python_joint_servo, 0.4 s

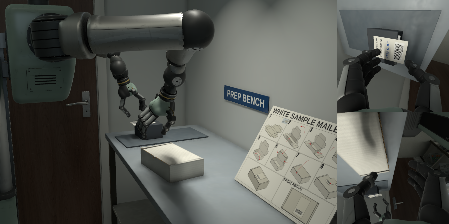R joints 95 33 -107 113 -53 13 -14, 423 -11 1048, -18 40 -90, -98 -13 13, 71, tips 0 -46 145, 23 44 147, 0 43 147, -23 44 147. L joints 93 82 -106 111 -60 -13 117, 506 458 1026, 35 0 -94, -94 -3 -35, 57, tips 0 38 145, 23 -36 147, 0 -36 147, -23 -36 147. Torso joints 869. Base. Camera -32 -1188 1391, 39 90 -21, 92 -40 0
right.servo_j([1.660, 0.568, -1.864, 1.972, -0.932, 0.222, -0.244])
right.gripper.move(0.071)
right.move_thumb(0.000, -0.046, 0.145)
right.move_index(0.023, 0.044, 0.147)
right.move_middle(0.000, 0.043, 0.147)
right.move_ring(-0.023, 0.044, 0.147)
left.servo_j([1.627, 1.437, -1.844, 1.932, -1.044, -0.235, 2.035])
left.gripper.move(0.057)
left.move_thumb(0.000, 0.038, 0.145)
left.move_index(0.023, -0.036, 0.147)
left.move_middle(0.000, -0.036, 0.147)
left.move_ring(-0.023, -0.036, 0.147)
torso.move(0.869)
base.move(0.000, 0.000, 0.000)

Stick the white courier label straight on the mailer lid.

right.servo_j([1.661, 0.567, -1.862, 1.974, -0.933, 0.222, -0.241])
right.gripper.move(0.072)
right.move_index(0.023, 0.043, 0.147)
right.move_middle(0.000, 0.044, 0.147)
left.servo_j([1.571, 1.416, -1.865, 1.912, -0.969, -0.263, 2.016])
left.move_middle(0.000, -0.036, 0.146)
